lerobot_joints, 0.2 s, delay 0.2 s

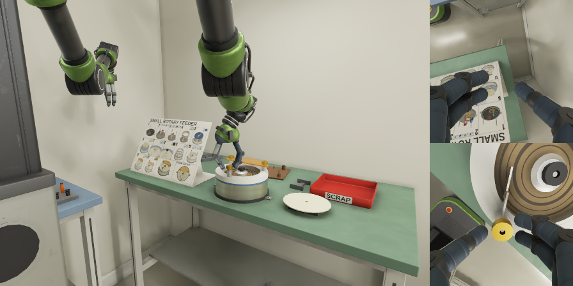R joints -22 37 46 32 -102 62, 584 40 137, 4 -4 -100, 79 -61 6, 30, tips 0 -24 145, 12 23 146, -12 23 147. L joints 43 38 81 -17 -82 -157, 531 684 353, 0 0 -100, 35 94 0, 30, tips 0 24 145, 12 -23 146, -12 -23 146. Torso joints 826. Base. Camera -185 -452 409, 79 57 -20, 58 -81 -1
{"right_j1.pos": -22.4, "right_j2.pos": 37.4, "right_j3.pos": 45.9, "right_j4.pos": 31.7, "right_j5.pos": -102.2, "right_j6.pos": 61.5, "right_grip.pos": 24, "right_thumb_x.pos": 0.0, "right_thumb_y.pos": -24.5, "right_thumb_z.pos": 145.3, "right_index_x.pos": 11.5, "right_index_y.pos": 23.2, "right_index_z.pos": 146.2, "right_middle_x.pos": -11.5, "right_middle_y.pos": 23.0, "right_middle_z.pos": 146.9, "left_j1.pos": 43.2, "left_j2.pos": 38.0, "left_j3.pos": 81.0, "left_j4.pos": -16.6, "left_j5.pos": -82.4, "left_j6.pos": -156.6, "left_grip.pos": 24, "left_thumb_x.pos": 0.0, "left_thumb_y.pos": 24.2, "left_thumb_z.pos": 145.4, "left_index_x.pos": 11.5, "left_index_y.pos": -22.7, "left_index_z.pos": 146.4, "left_middle_x.pos": -11.5, "left_middle_y.pos": -22.7, "left_middle_z.pos": 146.4, "t1.pos": 826.2, "forward.pos": 0.0, "left.pos": 0.0, "turn_left.pos": 0.0}

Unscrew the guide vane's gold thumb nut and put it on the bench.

{"right_j1.pos": -22.0, "right_j2.pos": 24.8, "right_j3.pos": 66.7, "right_j4.pos": 33.6, "right_j5.pos": -74.2, "right_j6.pos": 114.4, "right_grip.pos": 24, "right_thumb_x.pos": 0.0, "right_thumb_y.pos": -24.3, "right_thumb_z.pos": 145.3, "right_index_x.pos": 11.5, "right_index_y.pos": 23.3, "right_index_z.pos": 146.2, "right_middle_x.pos": -11.5, "right_middle_y.pos": 23.1, "right_middle_z.pos": 146.8, "left_j1.pos": 43.2, "left_j2.pos": 38.0, "left_j3.pos": 80.9, "left_j4.pos": -16.6, "left_j5.pos": -82.3, "left_j6.pos": -156.6, "left_grip.pos": 24, "left_thumb_x.pos": 0.0, "left_thumb_y.pos": 24.0, "left_thumb_z.pos": 145.6, "left_index_x.pos": 11.5, "left_index_y.pos": -23.7, "left_index_z.pos": 146.3, "left_middle_x.pos": -11.5, "left_middle_y.pos": -23.7, "left_middle_z.pos": 146.3, "t1.pos": 826.2, "forward.pos": -0.1, "left.pos": -0.1, "turn_left.pos": 0.0}
